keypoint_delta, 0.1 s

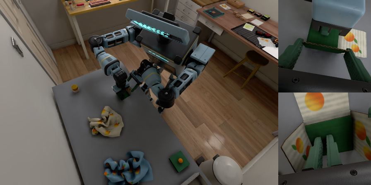R -90 910 575, -1 100 0, 80 1 60, 9. L -34 874 620, -59 67 -45, -60 1 80, 76. Base. Camera 930, 4 84 55, 100 -5 0

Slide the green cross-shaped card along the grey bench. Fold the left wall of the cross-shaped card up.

R499502500498500497505500503 L500500500502500498496500504 B500500500
